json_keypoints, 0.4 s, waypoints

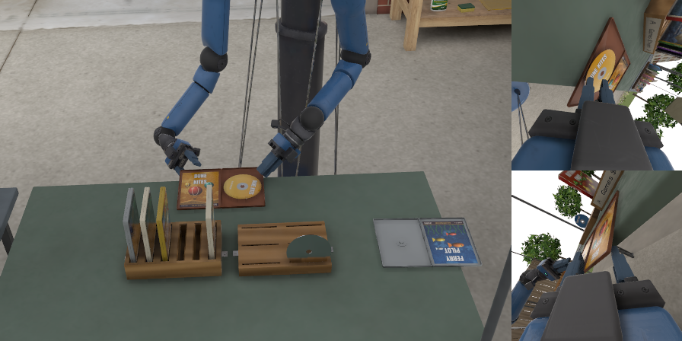R 445 -124 6, 53 85 -1, 52 -33 -79, 52. L 383 110 45, 65 -43 -63, 54 -32 78, 14. Base. Camera 1762 850 1303, -68 -38 -63, -47 88 -2
{"right": {"points": [380.7, -225.4, 6.2, 426.0, -111.9, 34.0, 463.1, -135.6, -22.9]}, "left": {"points": [305.2, 162.1, 120.2, 391.8, 104.7, 57.9, 373.4, 115.7, 31.5]}, "base": [0.0, 0.0, 0.000]}

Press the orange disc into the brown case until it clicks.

{"right": {"points": [381.2, -225.8, 6.0, 426.7, -112.4, 33.7, 463.8, -136.2, -23.2]}, "left": {"points": [358.1, 150.7, 143.9, 427.2, 99.8, 57.2, 396.5, 118.7, 32.7]}, "base": [0.1, -0.1, 0.000]}
